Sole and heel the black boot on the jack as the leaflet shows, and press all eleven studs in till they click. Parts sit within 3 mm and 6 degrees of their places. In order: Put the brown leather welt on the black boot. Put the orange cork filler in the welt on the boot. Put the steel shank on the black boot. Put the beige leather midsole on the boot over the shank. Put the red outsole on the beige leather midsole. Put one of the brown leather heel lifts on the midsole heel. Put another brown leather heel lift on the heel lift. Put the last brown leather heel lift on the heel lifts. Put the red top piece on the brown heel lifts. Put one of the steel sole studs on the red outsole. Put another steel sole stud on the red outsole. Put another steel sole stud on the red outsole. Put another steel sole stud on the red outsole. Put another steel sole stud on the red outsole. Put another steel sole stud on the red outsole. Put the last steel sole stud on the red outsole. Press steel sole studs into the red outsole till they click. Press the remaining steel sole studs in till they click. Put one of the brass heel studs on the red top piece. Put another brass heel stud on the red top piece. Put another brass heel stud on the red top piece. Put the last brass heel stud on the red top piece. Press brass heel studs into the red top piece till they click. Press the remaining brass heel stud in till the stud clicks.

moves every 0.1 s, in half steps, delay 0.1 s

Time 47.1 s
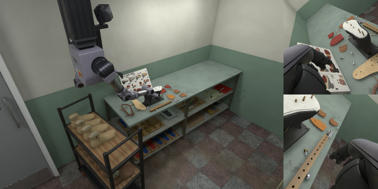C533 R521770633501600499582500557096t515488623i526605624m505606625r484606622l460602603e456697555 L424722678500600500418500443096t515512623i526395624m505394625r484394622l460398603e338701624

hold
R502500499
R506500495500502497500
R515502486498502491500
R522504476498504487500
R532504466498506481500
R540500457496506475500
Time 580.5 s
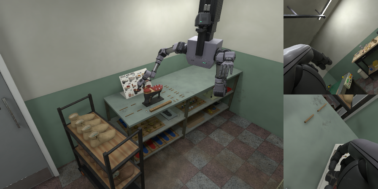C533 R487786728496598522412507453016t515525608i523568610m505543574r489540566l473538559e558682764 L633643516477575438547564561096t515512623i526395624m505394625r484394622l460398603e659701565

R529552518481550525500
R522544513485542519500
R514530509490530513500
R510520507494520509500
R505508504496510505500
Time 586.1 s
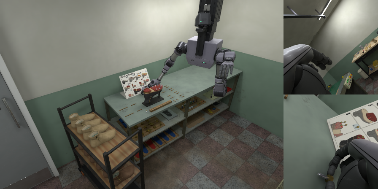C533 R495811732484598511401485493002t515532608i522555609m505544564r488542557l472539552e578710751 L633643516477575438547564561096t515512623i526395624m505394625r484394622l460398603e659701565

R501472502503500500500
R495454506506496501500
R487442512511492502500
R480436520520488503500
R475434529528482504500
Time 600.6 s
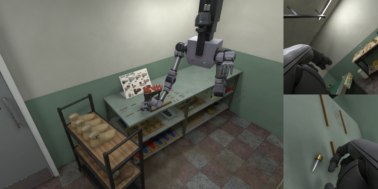C533 R499808643511591539404499529009t516530609i522563610m505543574r489540566l473538559e569721663 L633643516477575438547564561096t515512623i526395624m505394625r484394622l460398603e659701565

Rt500502500i500495500
Rt499503500i499495500
Rt499504500i499495500
Rt500504499i500495499
Rt500504499i499495499
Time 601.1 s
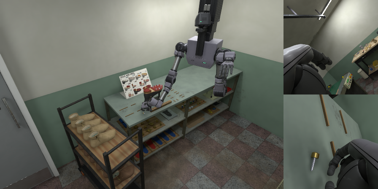C533 R499808643511591539404499529002t515533609i522556610m505543574r489540566l473538559e569721663 L633643516477575438547564561096t515512623i526395624m505394625r484394622l460398603e659701565

Rt500504500i499496500
Rt500504500
Rt500504500
R501502502t500505500
R501504502t500505500
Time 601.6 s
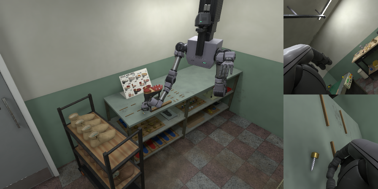C533 R499808643511591539404499529000t515539609i521551610m505543574r489540566l473538559e569721663 L633643516477575438547564561096t515512623i526395624m505394625r484394622l460398603e659701565

Rt501502498i500497498
R498502501t501504497i500495497m500500497r500500498l500500498
Rr500500497
R501502502m500500497r500500497l500500497
Rm500500497r500500497
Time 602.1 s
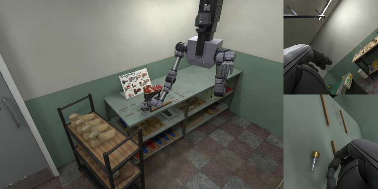C533 R499809644511591539404499529000t515540608i521550609m505543572r489540564l473538558e569720663 L633643516477575438547564561096t515512623i526395624m505394625r484394622l460398603e659701565

Rm500500497r500500497l500500498
Rm500500497l500500498
Rm500500497r500501497l500500498
Rt501503499i500497498
Rt500497500i500504500m500500501r500500501l500500501
Rt500489500i501513500m500500506r500499506l500500504
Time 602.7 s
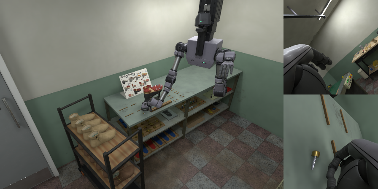C533 R499809644511591539404499529000t515540608i521550609m505543567r488541559l473538554e569721663 L633643516477575438547564561096t515512623i526395624m505394625r484394622l460398603e659701565

Rt500485501i501517500l500500505
Rm500500505r500500505
Rt500494500
hold
Rt500499499
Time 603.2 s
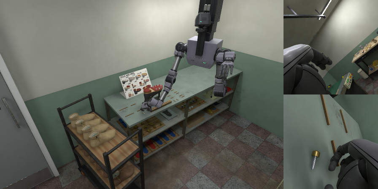C533 R499809644511591539404499529014t515526608i523567609m505543574r489540566l473538559e569721663 L633643516477575438547564561096t515512623i526395624m505394625r484394622l460398603e659701565

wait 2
R500498500t500498500
R500494500
R498486501498500501500t500499501
R496474501496500501500t500499501
R491468502488502501500
R485474504481504502500t500501500
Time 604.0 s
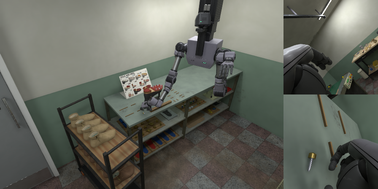C533 R498805644511592537404500529016t516525609i523567609m505543574r489540566l473538559e572723668 L633643516477575438547564561096t515512623i526395624m505394625r484394622l460398603e659701565

R483484508478504501500t500501500
R486490505481502502500
R491494504488502501500
hold
R500500500498500501500
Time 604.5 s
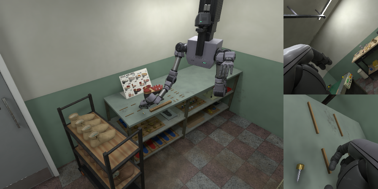C533 R495802644510597523405503531015t516525609i523567609m505543574r489540566l473538559e573726675 L633643516477575438547564561096t515512623i526395624m505394625r484394622l460398603e659701565

hold
hold
hold
R498484497499488498500
R496466495497476500500
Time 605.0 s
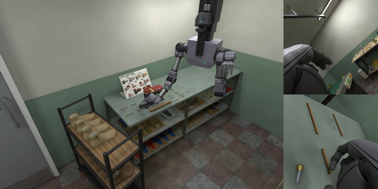C533 R495802644510597522405502531015t516525609i523567609m505543574r489540566l473538559e573726675 L633643516477575438547564561096t515512623i526395624m505394625r484394622l460398603e659701565

R494448492496464498500
R494438489495454496500
R492430486493444498500
R492430486492438499500
R493438485490434497500
